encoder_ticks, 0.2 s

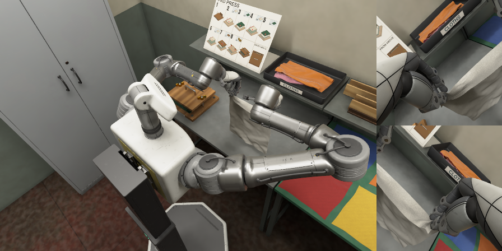R joints 89 71 -84 141 56 -70 85, 550 -146 1143, 0 0 -100, 97 23 0, 0, tips 17 40 135, 26 53 135, 6 52 136, -11 47 60. L joints 67 45 -53 136 51 -102 80, 551 62 1142, 0 0 -100, -98 20 0, 0, tips 17 -43 133, 25 -58 135, 6 -56 133, -11 -47 60. Torso joints 792. Base. Camera -179 -552 2050, 37 53 -76, 71 -69 -14
3057,2858,1093,3651,2686,1257,3015,0,17,40,135,26,53,135,6,52,136,-11,47,60,2806,2555,1443,3595,2628,889,2962,0,17,-43,133,25,-58,135,6,-56,133,-11,-47,60,792,0,0,2048

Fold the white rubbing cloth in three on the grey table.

3057,2858,1093,3651,2686,1257,3015,0,20,64,126,23,43,131,5,42,130,-11,46,61,2806,2556,1443,3595,2628,889,2962,0,18,-59,127,23,-50,132,6,-50,130,-11,-47,60,792,0,0,2048
